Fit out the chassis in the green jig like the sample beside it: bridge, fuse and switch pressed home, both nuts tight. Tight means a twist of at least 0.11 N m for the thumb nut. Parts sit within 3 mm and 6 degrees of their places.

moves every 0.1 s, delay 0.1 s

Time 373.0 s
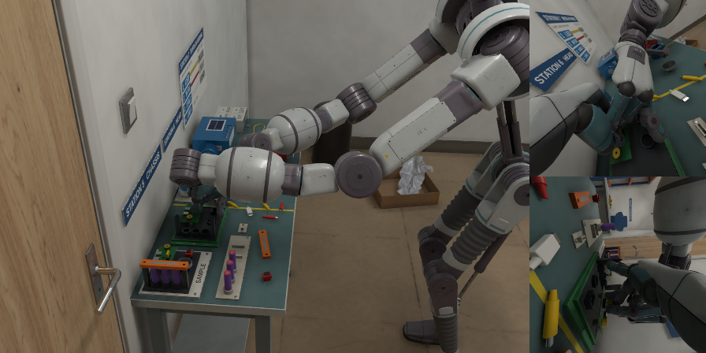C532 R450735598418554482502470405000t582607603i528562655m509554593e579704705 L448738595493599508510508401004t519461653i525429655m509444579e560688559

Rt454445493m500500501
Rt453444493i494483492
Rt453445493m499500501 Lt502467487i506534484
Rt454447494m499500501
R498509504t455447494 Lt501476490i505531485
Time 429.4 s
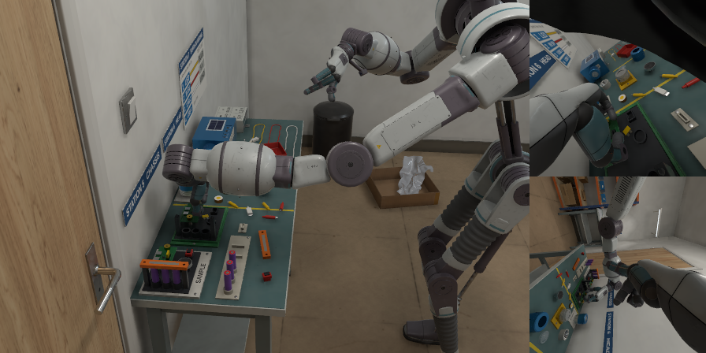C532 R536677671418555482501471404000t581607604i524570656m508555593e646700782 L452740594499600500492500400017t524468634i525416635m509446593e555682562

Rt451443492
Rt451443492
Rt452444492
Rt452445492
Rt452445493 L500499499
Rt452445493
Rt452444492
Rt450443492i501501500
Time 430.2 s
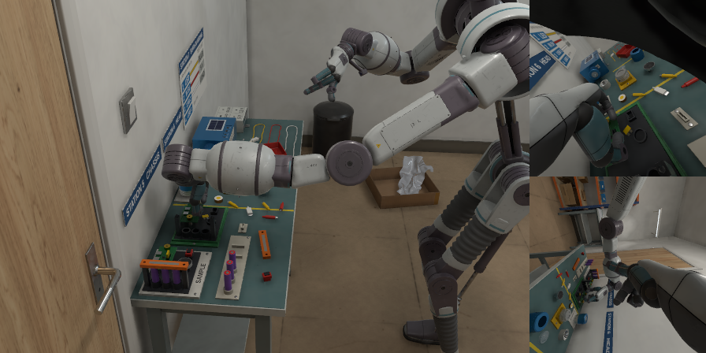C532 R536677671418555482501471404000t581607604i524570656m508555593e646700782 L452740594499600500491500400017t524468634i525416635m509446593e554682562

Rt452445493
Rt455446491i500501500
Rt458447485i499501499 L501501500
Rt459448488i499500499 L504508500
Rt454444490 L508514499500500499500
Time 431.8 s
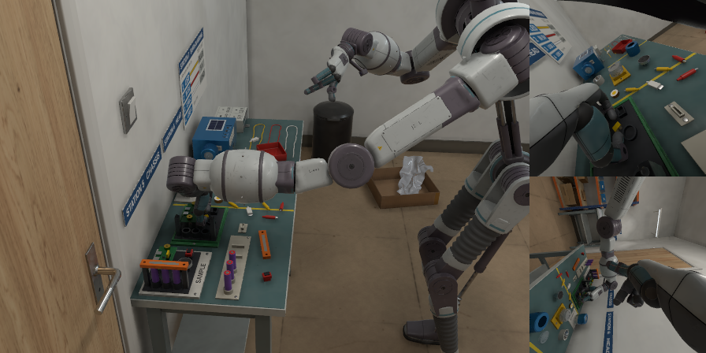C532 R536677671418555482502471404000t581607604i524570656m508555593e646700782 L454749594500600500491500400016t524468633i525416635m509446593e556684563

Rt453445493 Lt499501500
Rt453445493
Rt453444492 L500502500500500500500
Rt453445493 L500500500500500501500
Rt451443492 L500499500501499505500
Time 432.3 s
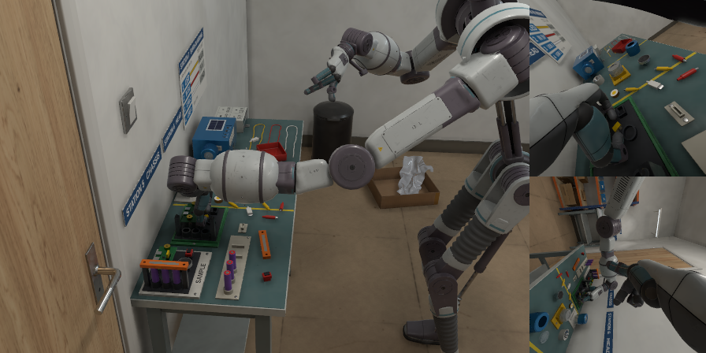C532 R536677671418555482501471404000t581607604i524570656m508555593e646700782 L454749594499600499491499400017t524468633i525416635m509446592e556685563

Rt451443492 L500498500501499510500t501495499i501504499m500500499
Rt453445493 L501499500502499513500t501489497i502510497m500500496
Rt452444492 L501499500502499514500t501484495i502515494
Rt452445493 L502502500501499511500t499502501i499497501m500500502
Rt451443492 L501503500501500506500t499508503m500500503
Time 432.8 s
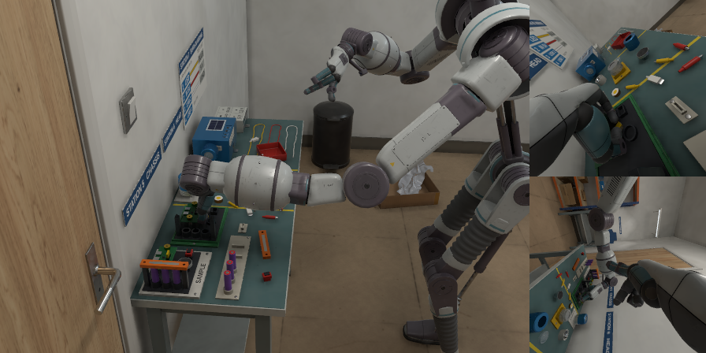C532 R536677671418555482502471404000t581607604i524570656m508555593e646700782 L453748594481598501493499400000t525456630i527428631m509446589e565695557

Rt451443492 L500503501
Rt452445493 L499504500500500500500m500500501
Rt452445493 L500503500t500502501
Rt452445493i501502500
Rt451443492 Li500499501
Rt450443491 Lt501502500
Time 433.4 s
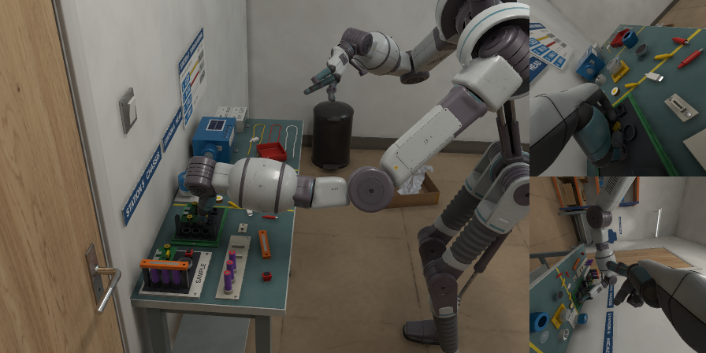C532 R536677671418555482502471404000t581607604i525570656m508555593e646700782 L453749594477597501493499400014t524466633i526418634m509446593e568697555

Rt452445493
Rt452445493 Lt501499500i500501501
Rt451443492 Lt500496500i500504501
Rt450443491
Rt454445490i499501499 Lt500496500i500504501
Rt459448486 Li500505500
Rt461449485i499500499 Lt500498500
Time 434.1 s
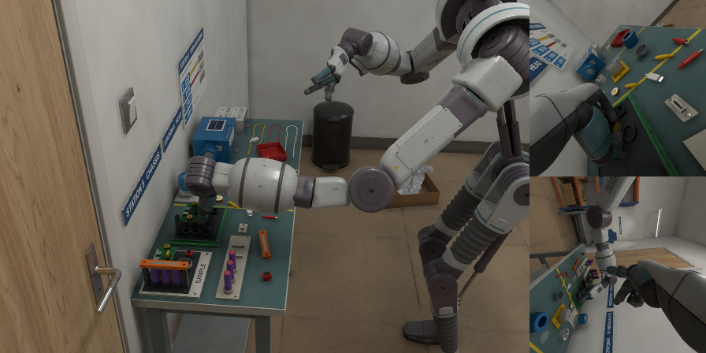C532 R536677671418555482501471404000t574604612i524572657m508555593e646700782 L453749594477597501493499400009t524463633i526422635m509446593e568697555

Rt460447484i499500499 Lt500498500i500505500
Rt460447484i499500499 Lt500501500i500501501
Rt462449485i498500499 Lt500500499i500501500m500500499
Rt462449486 Lt500498498i500501499m500500496
Rt460448488i498499499
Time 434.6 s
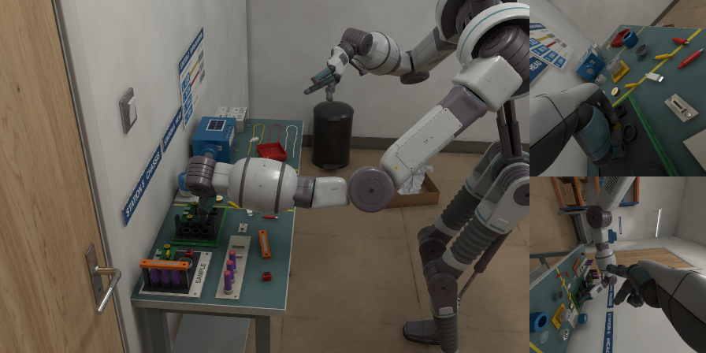C532 R536677671418555482502471404000t579606607i524571657m508555593e646700782 L453749594477597501493499400006t524462633i527426635m509446592e568697555

Rt458447493 Lt501496499i501503499m500500496
Rt456445493 Lt501497500m500500496
Rt456445493i498501499 Lm500500496
Rt456446494 Li500503500m500500496
Rt455446494 Lm500500496
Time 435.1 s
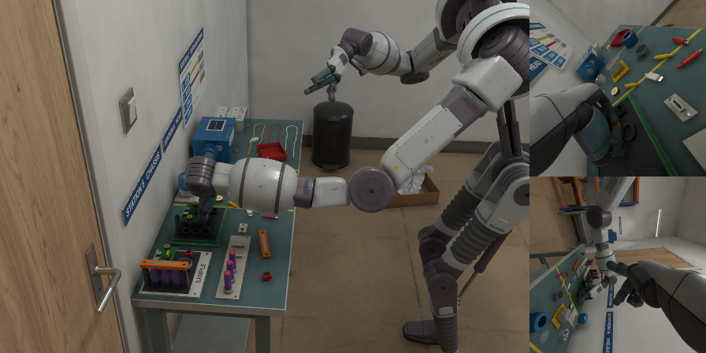C532 R536677671418555482502471404000t581607603i524570656m508555593e646700782 L453749594477597501493499400004t524460633i527427634m509446585e568697555

Rt453444492
Rt453443492i499501499 L500501500m500499497
Rt454445493 L500499500
Rt454445493 L500498500t500496499i500503499
Rt454445493 L500495500
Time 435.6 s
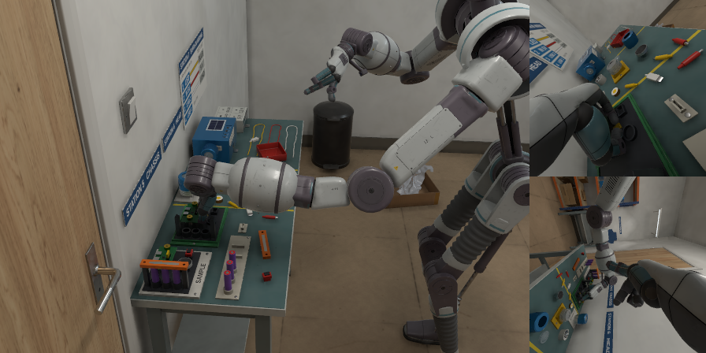C532 R536677671418555482501471404000t581607604i524570656m508555593e646700782 L453748594478597501493499400001t524459632i527429634m509445581e568697555

Rt452443492 L500492500i500502500m500500501
Rt452443492i499502500 L500490500t500499500i500501500
Rt454445493 L500490500t500499501i500501501m500501512
R500501500t454445493 L500490500t500496501i500503501
Rt453444492 L500490500t500496501
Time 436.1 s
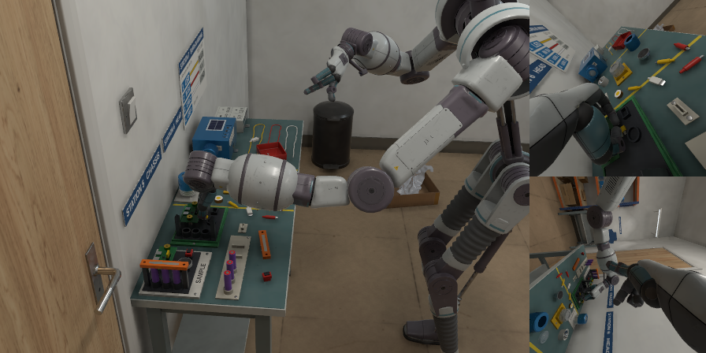C532 R536677671418555482502471404000t581607604i524570656m508555593e646700782 L453745594478597501493499400000t524456632i527431634m509446584e568697554

Rt452443492i500502500 L500491500t500496500i500503500
Rt452443491 L500494500t500496500i500502500
Rt453445493 Lt500496500
Rt451443492 L500500500t500499499i500502499
Rt453445493 Lt500499499i500503499m500500497
Rt451443492 L500495500m500500496
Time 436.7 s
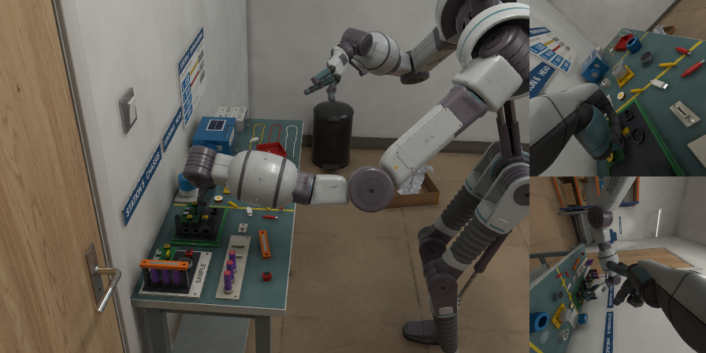C532 R536677671418555482501471404000t581607604i524570656m508555593e646700782 L453741594478597501493499400000t524451633i528434636m509446592e568696554

Rt451443492 L500488500m500500496
Rt452444492 L500479500m500500496
Rt452445493 L500474500i500502499
Rt453445493 L500475500
Rt453445493 L500481500m500500499
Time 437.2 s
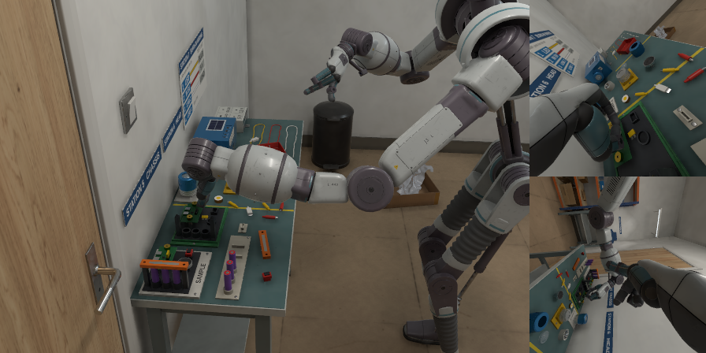C532 R536677671418555482502471404000t581607604i524570656m508555593e646700782 L453734594477597501493499400000t524452633i528435636m509446586e567695552

Rt452444492 L500490500
Rt452444493
Rt452445493
Rt452445493
Rt451443491
Rt451443492 Li500500501
Rt452445493 Lt501504505i498490510m500500501
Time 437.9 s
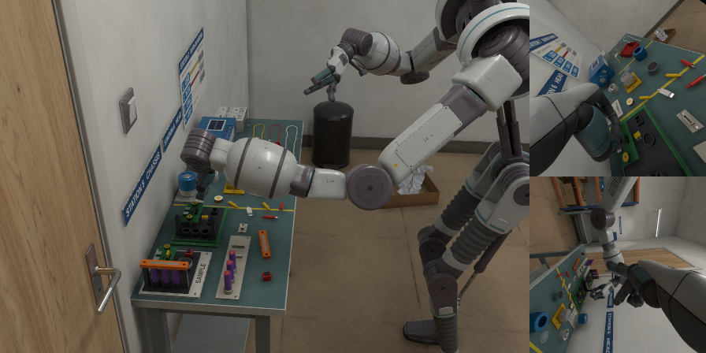C532 R536677671418555482501471404000t581607604i524570656m508555593e646700782 L453729594478597501493499400000t524452633i528435636m509446586e566693552

Rt452445493i501502500 Lt499527519i495467520m500500503
Rt452445493 Lt496548520i494450516m500500505
Rt450443492 Lt497550512i497449505m500500506
Rt452445493 Lt500533501i499469497
Rt455446491i499501500 Lt500517497
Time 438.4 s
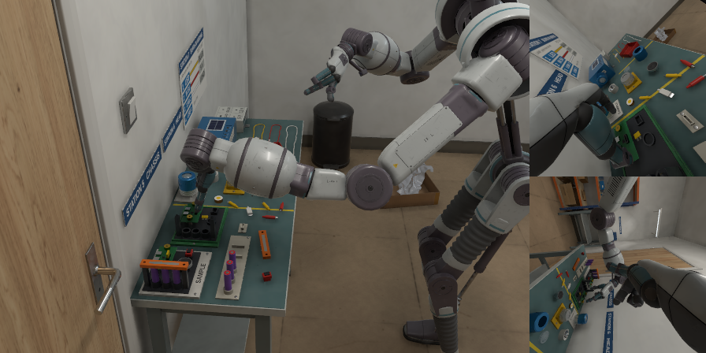C532 R536677671418555482501471404000t577605609i525571657m508555593e646700782 L453729594478597501493499400070t521502655i522378654m509446592e566693552

Rt459448486i499500499 Lt500508498
Rt457446486i499500499 Li500499500
Rt454444490i499500499
Rt454445493
Rt454444492
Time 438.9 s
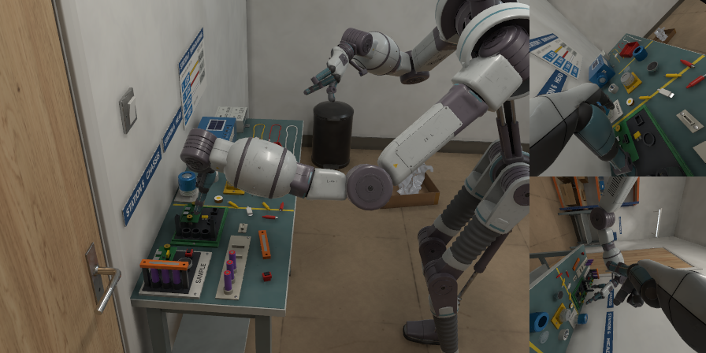C532 R536677671418555482501471404000t581607604i524570656m508555593e646700782 L453729594478597501493499400085t522514652i521370653m509446593e566693552

Rt454445492 L500500500500499500500t500498501i500503501
Rt452443492 L501500500500497501500t500494502i500506502
Rt453445493i499501500 L501500500500494501500t500491501i500508501
Rt453445493 L502501500501491501500t500489501i500510501
Rt453445493i500501500 L502501500501488502500t500490500i500510500
Rt453445493i500501499 L503502500500485503500t500490500i500510500
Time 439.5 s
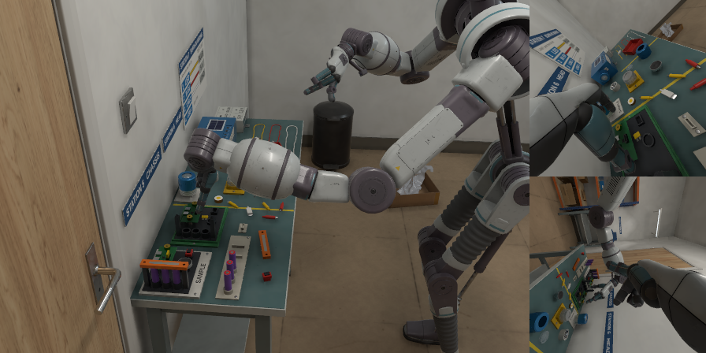C532 R536677671418555482502471404000t581607604i524570656m508555593e646700782 L454729594477597499501499400071t522504654i522381655m509446593e569696551

Rt451443492 L503503500500484503500t500490500i500510500
Rt451443491 L503503500500483503500t500490500i500510500
Rt453445493 L503503500500483504500t500490500i500510500
Rt453445493 L504503501500483504500t500491500i500511500
Rt453444492 L504503500500483503500t500491500i500511500
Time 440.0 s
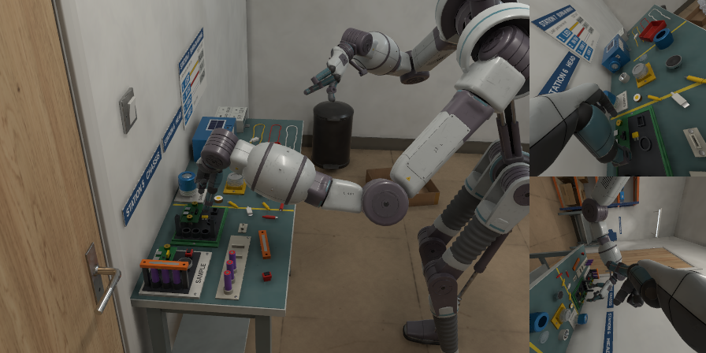C532 R536677671418555482502471404000t581607604i524570656m508555593e646700782 L455730594474596493526500403049t522490654i522395655m509446593e578704549

Rt451443492 L504503500500483503500t499491500i500511500
Rt451443492 L503503500499483503500t500491500i501510500
Rt452445493 L504504501499483503500t500491500i501511500
Rt453445493 L503503501499483504500t500490500i501511500
Rt452444492 L504505501498483503500t500489500i501505500
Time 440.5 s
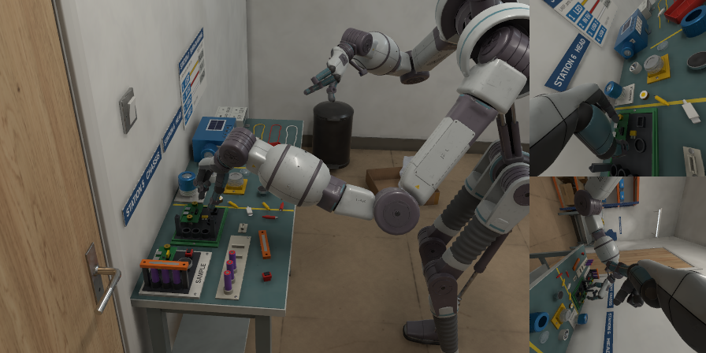C532 R536677671418555482502471404000t581607604i524570656m508555593e646700782 L457731594472595483556502417025t521475654i522414655m509446593e586711550

Rt451443492 L503504500498483503500t500498499i500503499
Rt451443491i500501500 L503503501498483503500t501486496i502516496m500500498e511514517
Rt452445493 L503504501498483503500t500498499i500502500m499500500
Rt450443492 L504504501498483502500t500498501
Rt452445493 L503504501497483502500t500502501i500497501m500500501
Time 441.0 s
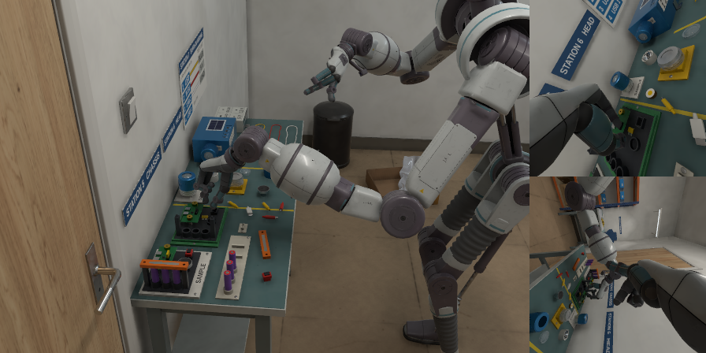C532 R536677671418555482501471404000t581607604i524570656m508555593e646700782 L458733593473593474576503435005t522462652i524428653m509446592e592718557

Rt455446491 L503504501497483502500t502485496i503516495m500500498
Rt458446485 L503505501497483502500t500499500i500498500m500500501
Rt459448487i499500499 L502504501497483502500m500500501
Rt456446492i499500499 L502505501496483502500i498489503
Rt455446493 L502505502496483502500e498500512
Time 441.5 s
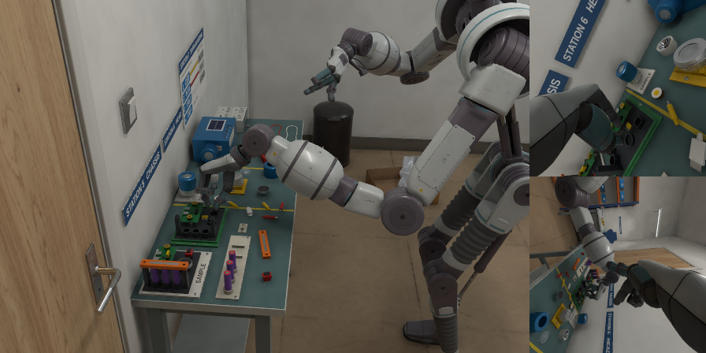C532 R536677671418555482501471404000t581607604i524571656m508555593e646700782 L460735593480591463593505463003t522459652i524425654m508446593e595722567

Rt452444492 L502505501496483501500e495497505
Rt452443492 L501504500497485501500e493496503
Rt454445493 L501506501498488500500e493496501
Rt454445493 L500504501498491500500e493496497
Rt454445492i499501500 L499501500499494501500e494495496
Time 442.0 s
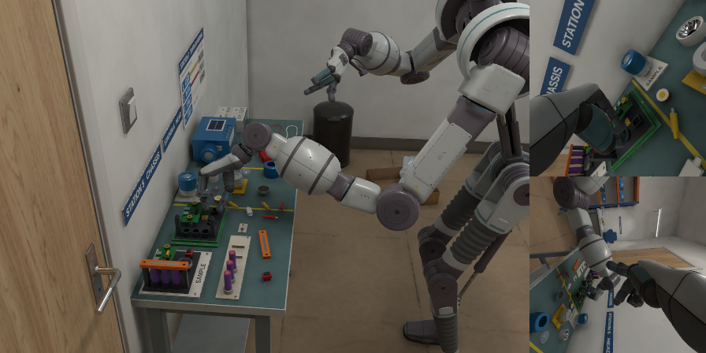C532 R536677671418555482501471404000t581607604i524570656m508555593e646700781 L461737593489589455599506487008t522462653i524422655m508446593e593722571

Rt452443492 L500501500
Rt452443492i500501500
Rt453445493i500501499
Rt453445493 L500501500
Rt453444492
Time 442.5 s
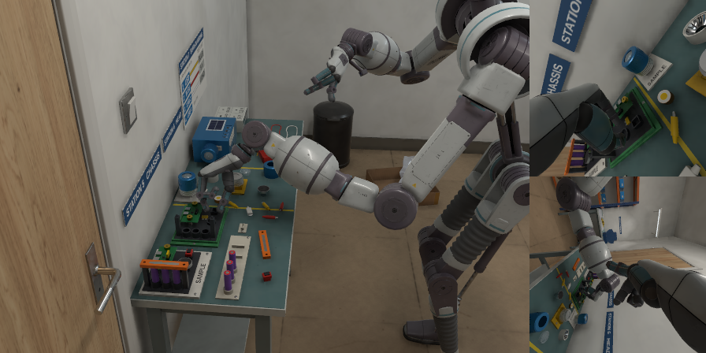C532 R536677671418555482501471404000t581607604i524571656m508555593e646700782 L461738593491588453600506494008t522462653i524422655m508446593e591721569

Rt451443492 L498506501499500499500
Rt451443491 L497512503
Rt452445493 L497514503
Rt451443492 L499511502
Rt453445493 L500508500500501500500
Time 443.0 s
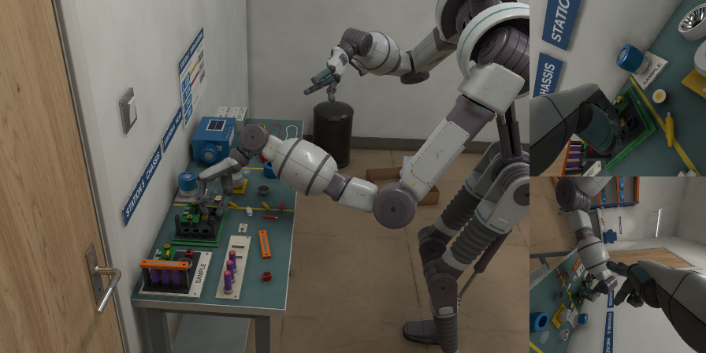C532 R536677671418555482501471404000t581607604i524570656m508555593e646700782 L460742594492588453600505494008t522462653i524422655m508446593e591721571

Rt451443492 L501506500
Rt451443492
Rt451443492 L500506500
Rt452445493i500501500
Rt452445493
Rt451443492
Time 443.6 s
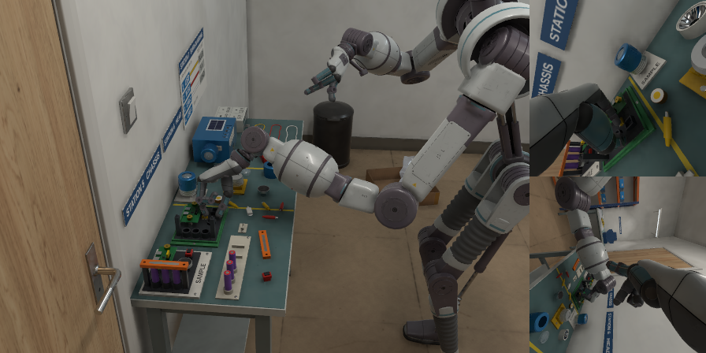C532 R536677671418555482502471404000t581607604i524570656m508555593e647700781 L460743594491588453600507493008t522462653i523422655m508446593e592721570

Rt451443492
Rt452445493i501501500 Li500499500
Rt452444492 L500505500500500498500
Rt452445493 L500504500500500496500
Rt450443491 L499502500500500494500i500499501
Rt450443492 L499502499500500494500
Rt452445493 L499501498500500494500
Rt455446491i499501499 L500502496
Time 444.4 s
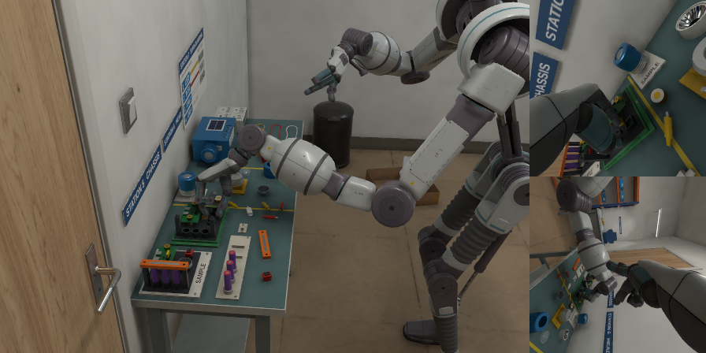C532 R536677671418555482501471404000t579606606i525570656m508555593e646700782 L460742594495588452600502493008t522462653i523422655m508446593e589720571

Rt459447485 L499503494
Rt459448488 L500503492
Rt454444490i499501499 L499503491
Rt454446493 L499503491
Rt454445493 L499503492
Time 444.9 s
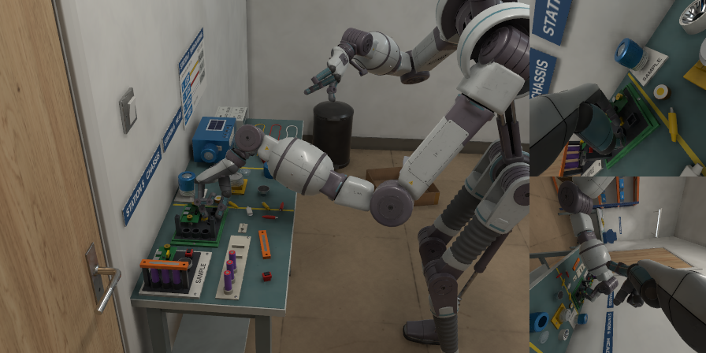C532 R536677671418555482502471404000t581607604i524570656m508555593e646700782 L460742591498588452600499493008t522462653i523421655m508446593e588719570

Rt454445493 L500503494
Rt452443492
Rt452443491
Rt453445493i500501500 L500503498
Rt453445492
Rt453445493 Li500500499
Rt453445493
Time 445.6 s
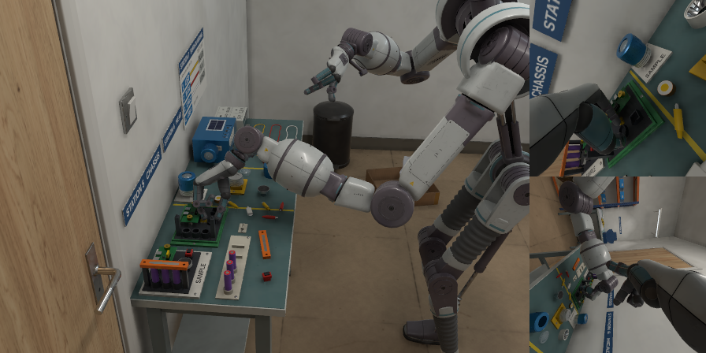C532 R536677671418555482502471404000t581607604i524570656m508555593e646700782 L460742589498588452600499493008t522462653i523421655m508446593e589719569

Rt451443491
Rt453445493 L500502498
Rt453445493 L500502496
Rt453444492 L500502493
Rt453445493 L500502491i500500501
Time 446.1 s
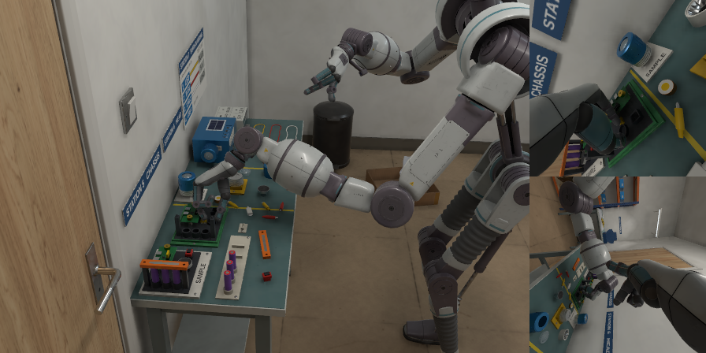C532 R536677671418555482502471404000t581607604i524570656m508555593e646700782 L460742588498588452600499493008t522462653i523422654m508446593e589719569

Rt451443492 L500502489
Rt451443492 L500502487
Rt453445493 L501502486
Rt452444492 L502502486
Rt452445493 L502502488
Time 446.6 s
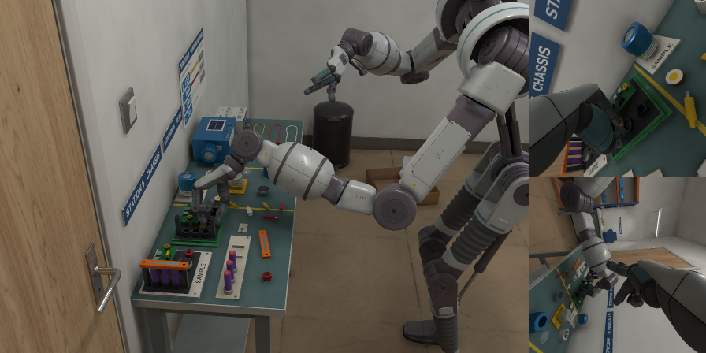C532 R536677671418555482502471404000t581607604i524570656m508555593e646700782 L460742583498588452600499493008t522462653i523422655m508446593e589719566

Rt451443492 L503502489i500499500
Rt451443492 L503502491
Rt452445493 L502502493
Rt452445493i501501500 L501501496
Rt452445493 L501499498
